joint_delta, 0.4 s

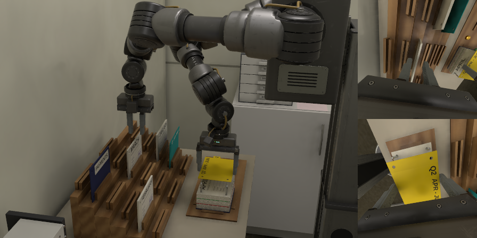R joints 72 -9 -122 111 -69 -27 -61, 271 -11 117, 0 0 -100, 100 1 0, 104. L joints 91 -12 -122 65 -61 14 81, 545 -30 218, 0 0 -100, -100 -2 0, 28. Torso joints 927. Base. Camera 101 1290 830, 21 -90 -38, -98 -22 0

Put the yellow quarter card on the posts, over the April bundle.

R493484507470503512492490 L477492488474510495489500 B500500500
